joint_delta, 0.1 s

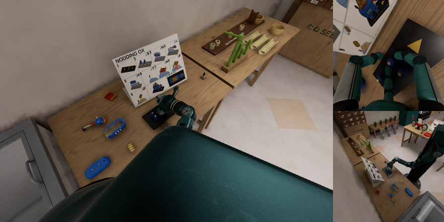R joints 85 17 82 72 -67 107, 298 -470 53, 56 -22 -80, -74 30 -61, 33, tips 0 -25 153, 22 13 152, -22 12 152. Torso joints 667. Base. Head -64 58. Camera 60 -62 747, 23 -47 -85, -90 -44 0

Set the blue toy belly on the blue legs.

R500501520492493521501t500500500i501500500m500500500 B500500500
